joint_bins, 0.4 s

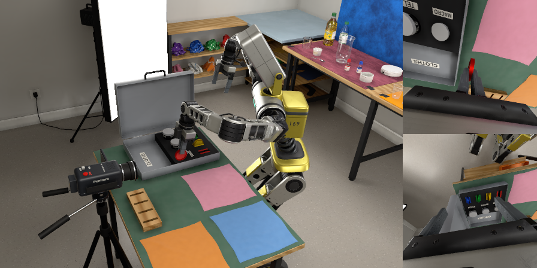R joints 150 61 -102 135 -51 88 -135, 267 -177 283, 22 13 -97, -49 87 0, 110. L joints 122 45 -117 112 -81 79 -91, 438 201 144, 16 8 -98, -46 89 0, 7. Torso joints 314. Base. Camera 350 1597 1130, 0 -84 -54, -100 -2 3

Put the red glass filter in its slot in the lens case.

128 128 128 128 128 128 128 255 132 92 140 156 138 122 189 0 128 128 128 128
